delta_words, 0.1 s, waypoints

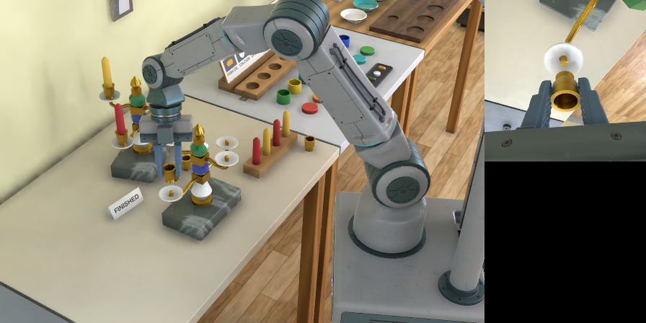R -164 949 1233, 2 97 -26, 100 -1 1, 28. Base. Camera 1153, 0 60 80, 100 1 0

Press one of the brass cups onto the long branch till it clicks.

R right 0 tipaway 0 close 11 B500500501
